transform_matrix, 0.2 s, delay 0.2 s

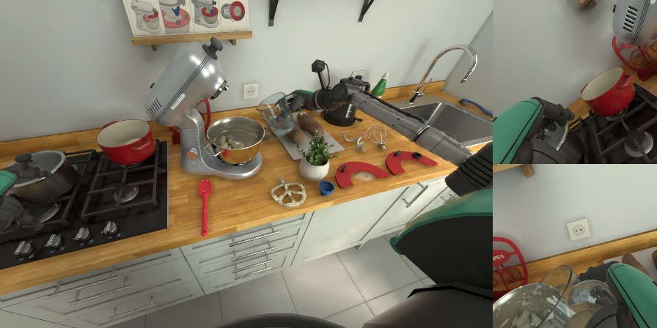R 622 -357 1178, 33 70 -63, 90 -45 -2, 85, tips 15 -1 125, 21 100 125, 4 98 125, -12 96 122, -28 95 107. L 479 305 1164, 42 -5 -90, -90 8 -43, 96, tips 15 12 123, 21 -106 124, 4 -106 125, -13 -107 122, -28 -104 102. Base. Head -21 43. Camera 78 -29 1514, 68 -25 -69, -35 -94 0
right matrix: 0.294 0.895 0.335 0.622 0.562 -0.445 0.697 -0.357 0.773 -0.017 -0.634 1.178; gripper: 0.085; thumb: 0.015 -0.001 0.125; index: 0.021 0.100 0.125; middle: 0.004 0.098 0.125; ring: -0.012 0.096 0.122; little: -0.028 0.095 0.107
left matrix: -0.093 -0.901 0.425 0.479 -0.996 0.081 -0.047 0.305 0.008 -0.427 -0.904 1.164; gripper: 0.096; thumb: 0.015 0.012 0.123; index: 0.021 -0.106 0.124; middle: 0.004 -0.106 0.125; ring: -0.013 -0.107 0.122; little: -0.028 -0.104 0.102
base: 0.000 0.000 0.000
head: -0.359 0.758

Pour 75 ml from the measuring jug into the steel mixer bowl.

right matrix: 0.173 0.926 0.336 0.573 0.384 -0.378 0.842 -0.338 0.907 -0.017 -0.421 1.167; gripper: 0.070; thumb: 0.018 0.051 0.117; index: 0.021 0.071 0.127; middle: 0.004 0.082 0.125; ring: -0.012 0.089 0.122; little: -0.028 0.096 0.107
left matrix: -0.093 -0.900 0.425 0.479 -0.996 0.080 -0.046 0.305 0.008 -0.427 -0.904 1.165
